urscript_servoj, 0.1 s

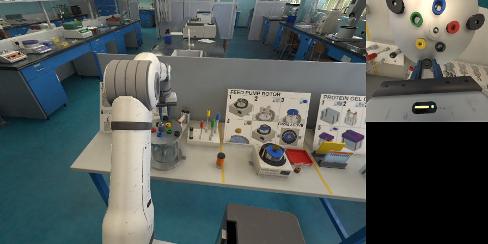R joints 82 31 82 0 67 -11, 142 -586 975, 0 0 -100, 95 32 0, 25. Torso joints 412. Base. Head -80 37. Camera -61 65 1458, 14 -79 -60, -98 -17 0
servoj([1.4346, 0.5353, 1.4336, 0.0034, 1.1729, -0.1875])
rq_move(198)
set_torso([0.412])
set_base([0.000, 0.000, 0.0000])
set_head([-1.3972, 0.6485])

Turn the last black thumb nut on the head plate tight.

servoj([1.4394, 0.5363, 1.4323, 0.0124, 1.1705, 0.2666])
rq_move(222)
set_base([0.000, 0.000, 0.0003])
